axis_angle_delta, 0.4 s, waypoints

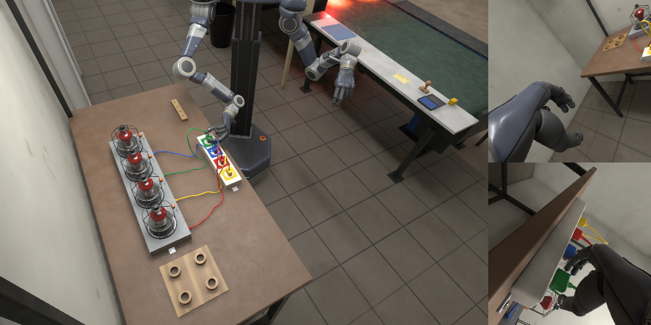R 543 -119 74, 56 -82 -13, 83 56 0, 42, tips 13 18 124, 23 74 125, 6 75 125, -10 41 59, -22 40 54. L 452 429 277, 34 -5 -94, -93 14 -34, 42, tips 15 -18 125, 24 -75 125, 6 -75 125, -10 -40 66, -21 -39 60. Base. Camera 1517 52 1117, -63 0 -78, -7 100 6

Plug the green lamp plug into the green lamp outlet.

right position: -1.1 -1.0 1.8; rotation: -0.50 0.32 -0.81 0.1; gripper: 4.2; thumb: 0.1 0.0 0.0; index: 0.1 0.0 0.0; middle: 0.1 0.0 0.0; ring: 0.0 0.0 0.5; little: 0.1 -0.1 0.5
left position: 0.0 0.0 0.0; thumb: 0.0 0.0 0.0; index: 0.0 0.0 0.0; middle: 0.0 0.0 0.0; ring: 0.0 0.0 0.0; little: 0.0 0.0 0.0
base: 0.0 0.0 0.0
